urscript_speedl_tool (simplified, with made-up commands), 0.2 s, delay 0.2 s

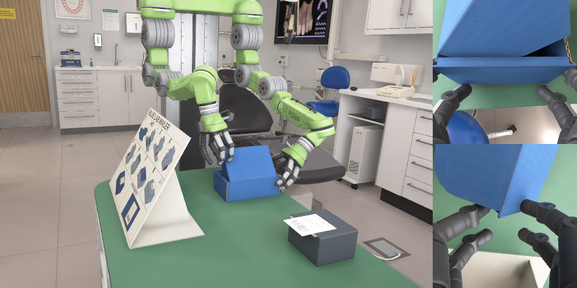R 19 345 1048, 22 97 -7, 62 -20 -76, 31, tips 19 -23 146, 18 24 147, -18 23 146, -18 -23 146. L 205 434 1117, -68 70 -23, -31 1 95, 115, tips 18 64 145, 18 -67 144, -18 -48 147, -18 47 147. Base. Camera 1216, 1 27 96, 100 -3 0

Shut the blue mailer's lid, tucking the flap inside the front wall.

right: speedl(in_tool([0.042, -0.043, -0.037, 0.48, -0.08, 0.34]), a=5)
right: rq_move(226)
right: set_thumb([0.000, 0.000, 0.000])
right: set_index([0.000, 0.000, 0.000])
right: set_middle([0.000, 0.000, 0.000])
right: set_ring([0.000, 0.000, 0.000])
left: speedl(in_tool([0.000, 0.000, 0.000, 0.00, 0.00, 0.00]), a=5)
left: rq_move(54)
left: set_thumb([0.000, 0.000, 0.000])
left: set_index([0.000, 0.000, 0.000])
left: set_middle([0.000, 0.000, 0.000])
left: set_ring([0.000, 0.000, 0.000])
set_base([0.000, 0.000, 0.00])
